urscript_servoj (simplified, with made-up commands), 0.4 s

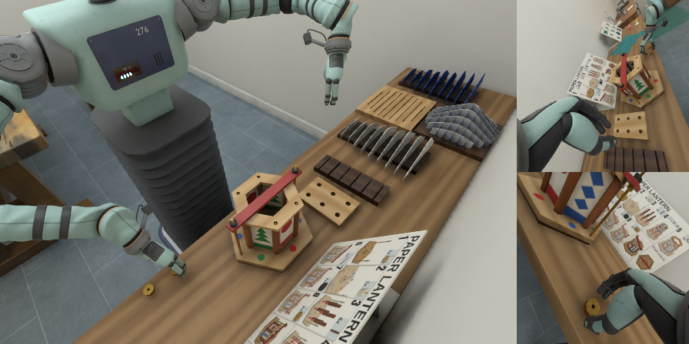R joints 45 64 -86 111 22 -48 93, 398 -235 28, 0 0 -100, 96 28 0, 40, tips 13 13 105, 20 66 106, 6 65 105. L joints 37 82 -30 105 120 -70 -5, 458 327 291, 0 0 -100, -64 76 0, 13, tips 13 -27 104, 18 -52 106, 4 -52 105. Torso joints 329. Base. Camera 785 -234 689, -51 44 -74, 70 71 -7
right: servoj([0.7772, 1.1253, -1.4991, 1.9345, 0.3845, -0.8329, 1.6304])
right: rq_move(130)
right: set_thumb([0.013, 0.013, 0.105])
right: set_index([0.020, 0.066, 0.106])
right: set_middle([0.006, 0.065, 0.105])
left: servoj([0.6443, 1.4298, -0.5162, 1.8288, 2.0992, -1.2224, -0.0819])
left: rq_move(214)
left: set_thumb([0.013, -0.027, 0.104])
left: set_index([0.018, -0.052, 0.106])
left: set_middle([0.004, -0.052, 0.105])
set_torso([0.329])
set_base([0.000, 0.000, 0.0000])

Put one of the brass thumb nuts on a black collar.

right: servoj([0.7486, 1.0920, -1.4927, 1.8848, 0.3469, -0.8116, 1.6306])
right: rq_move(129)
left: set_thumb([0.013, -0.026, 0.104])
